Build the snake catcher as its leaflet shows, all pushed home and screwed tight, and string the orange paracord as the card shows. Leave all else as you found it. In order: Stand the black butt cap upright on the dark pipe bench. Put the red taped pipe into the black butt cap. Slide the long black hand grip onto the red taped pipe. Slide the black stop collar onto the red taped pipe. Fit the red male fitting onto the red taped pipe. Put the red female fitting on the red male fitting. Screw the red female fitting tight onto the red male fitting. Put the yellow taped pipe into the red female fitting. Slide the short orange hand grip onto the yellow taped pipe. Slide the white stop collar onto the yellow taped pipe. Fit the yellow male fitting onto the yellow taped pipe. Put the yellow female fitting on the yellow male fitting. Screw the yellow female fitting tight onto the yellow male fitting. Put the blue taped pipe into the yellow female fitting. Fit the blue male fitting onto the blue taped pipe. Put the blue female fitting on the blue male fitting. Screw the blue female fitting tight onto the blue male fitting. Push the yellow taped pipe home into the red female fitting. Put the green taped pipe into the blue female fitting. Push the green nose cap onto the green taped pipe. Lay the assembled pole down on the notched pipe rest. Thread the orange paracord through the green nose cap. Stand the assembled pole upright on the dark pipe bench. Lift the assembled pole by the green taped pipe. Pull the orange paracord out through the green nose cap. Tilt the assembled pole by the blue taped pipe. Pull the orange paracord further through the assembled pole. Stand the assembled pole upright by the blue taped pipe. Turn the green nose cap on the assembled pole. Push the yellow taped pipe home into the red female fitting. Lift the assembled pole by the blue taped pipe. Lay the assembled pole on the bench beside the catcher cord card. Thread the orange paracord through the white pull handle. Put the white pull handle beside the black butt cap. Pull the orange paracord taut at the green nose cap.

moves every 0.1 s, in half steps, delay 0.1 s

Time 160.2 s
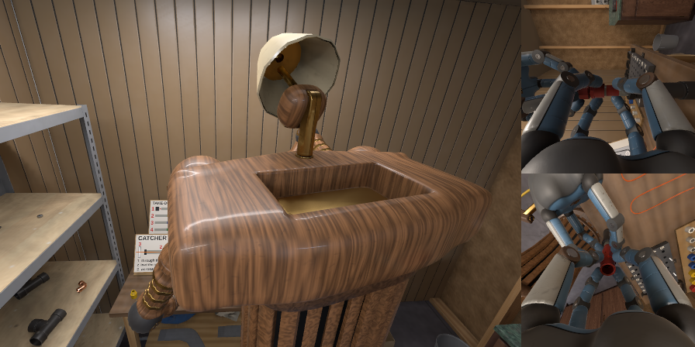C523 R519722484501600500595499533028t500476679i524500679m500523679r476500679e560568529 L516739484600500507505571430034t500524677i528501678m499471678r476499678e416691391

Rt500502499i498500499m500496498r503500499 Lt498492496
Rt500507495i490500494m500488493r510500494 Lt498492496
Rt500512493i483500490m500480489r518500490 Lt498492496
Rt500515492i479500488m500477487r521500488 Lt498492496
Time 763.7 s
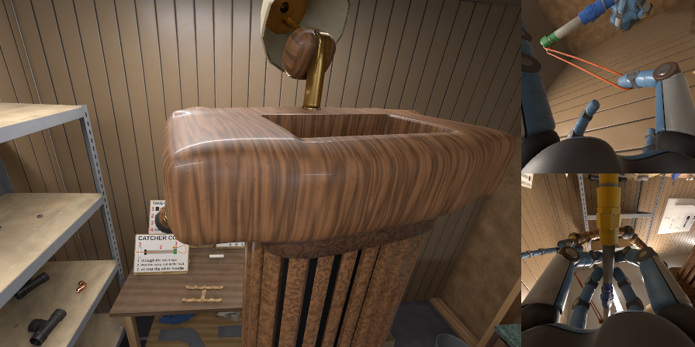C523 R545664544407498464527429435029t500476678i525501678m500525678r475499678e624659465 L496637570598495521511594468055t500537667i646500658m500463669r354500657e420638450

L501500487522498505500
L502500486524498505500
L501498487527500506500
L501498487527500506500t500500499
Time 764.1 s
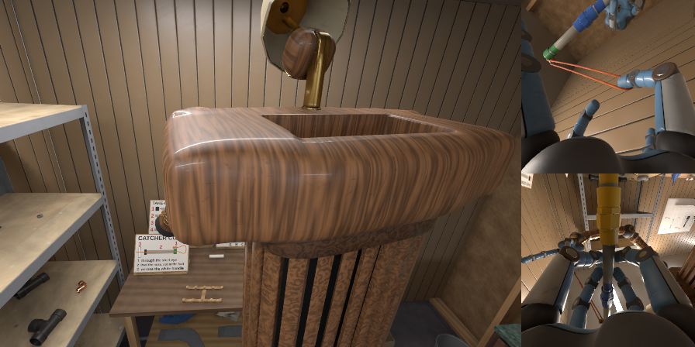C523 R545664544407498464527429435029t500476678i525501678m500525678r475499678e624659465 L496637569598495521508598483054t500536667i646500658m500463669r354500657e421640449

L501498487527498506500
L502500484527498506500e501504497
L500498485527500506500t500501501e499502498
L500498485524500505500t500501502e502502499
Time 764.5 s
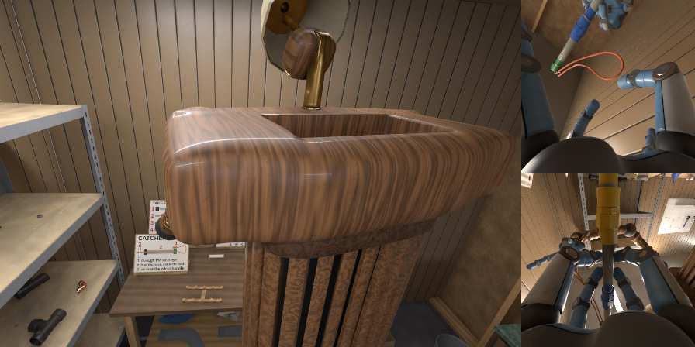C523 R545664544407498464527429435029t500476678i525500678m500525678r476500678e624659465 L497637566598495521503600507054t500536666i646500658m500463669r354500657e421643446

L501498487522498505500t500502502
Ri488500494m500487494r513500494 L500498489518498505500
L500500491512500501500
L499498494506500499500
